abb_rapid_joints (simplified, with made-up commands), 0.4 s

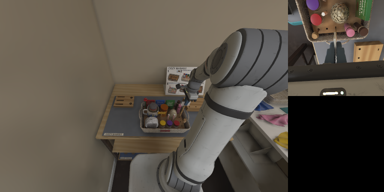R joints 23 10 120 -1 50 -110, 443 -161 238, -1 -1 -100, 100 -4 -1, 3. Torso joints 553. Base. Camera 6 147 748, 71 -2 -70, -3 -100 0
MoveAbsJ [22.5,10.3,119.7,-0.6,50.3,-109.9], v10, fine, tool0;
g_MoveTo 3.1;
Set_torso [553.0];
Set_base [0.0,0.0,0.0];

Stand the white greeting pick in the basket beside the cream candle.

MoveAbsJ [22.5,10.9,120.3,-0.6,49.1,-109.8], v20, fine, tool0;
g_MoveTo 0.0;
